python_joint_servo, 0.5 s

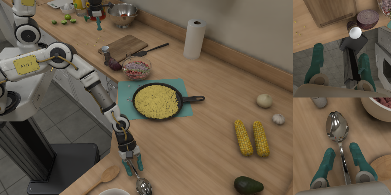R joints -19 71 -38 85 -8 16 76, 563 -361 47, 27 -58 -77, -88 -47 6, 31. L joints 26 13 -15 113 4 55 -31, 345 414 251, 0 0 -100, 21 -98 0, 72. Torso joints 805. Camera 601 -722 824, 1 69 -72, 100 -1 0
right.servo_j([-0.331, 1.236, -0.671, 1.481, -0.134, 0.286, 1.332])
right.gripper.move(0.031)
left.servo_j([0.458, 0.223, -0.256, 1.969, 0.070, 0.957, -0.542])
left.gripper.move(0.072)
torso.move(0.805)

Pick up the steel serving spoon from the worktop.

right.servo_j([-0.318, 1.281, -0.666, 1.438, -0.125, 0.288, 1.343])
